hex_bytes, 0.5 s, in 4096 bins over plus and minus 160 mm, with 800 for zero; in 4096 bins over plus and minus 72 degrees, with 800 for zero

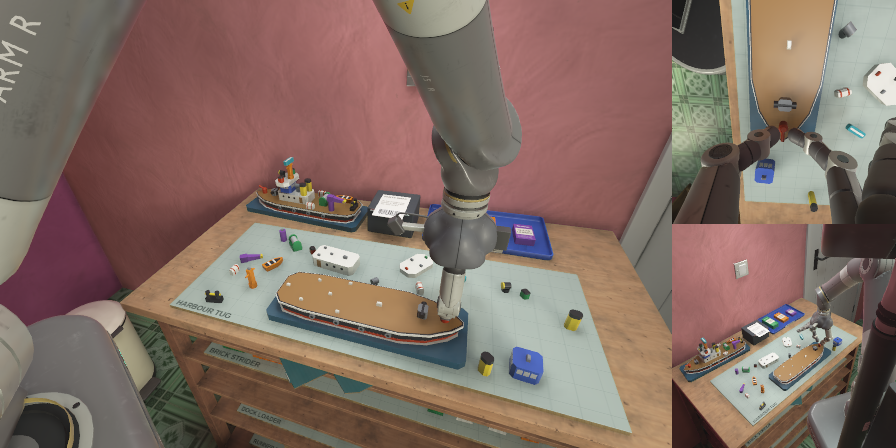R 163 413 404, 0 100 0, 33 0 94, 10, tips 0 -17 176, 30 126 156, 0 15 178, -30 125 157. Base. Camera 505, -3 53 85, 100 5 0

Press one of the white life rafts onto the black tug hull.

94DA8D7867DF804670C8E8007BF800800800800800841800800800800800800800
